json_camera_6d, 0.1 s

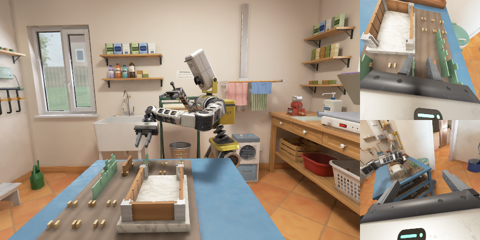R -102 -181 1524, -46 32 -83, -88 -6 46, 110. L -173 111 892, -13 71 -69, -99 -1 17, 34. Base. Camera 403, -2 -99 -17
{"right": {"position": [-0.102, -0.181, 1.524], "rotation": [-0.097, -0.944, -0.315, -0.883, -0.064, 0.464], "gripper": 0.110}, "left": {"position": [-0.173, 0.111, 0.892], "rotation": [-0.117, -0.700, -0.704, -0.985, -0.007, 0.171], "gripper": 0.034}, "base": [0.000, 0.000, 0.000]}

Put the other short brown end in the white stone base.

{"right": {"position": [-0.102, -0.181, 1.524], "rotation": [-0.096, -0.944, -0.314, -0.884, -0.064, 0.463], "gripper": 0.110}, "left": {"position": [-0.211, 0.135, 0.911], "rotation": [-0.077, -0.700, -0.710, -0.995, 0.005, 0.103], "gripper": 0.034}, "base": [0.000, 0.000, 0.000]}
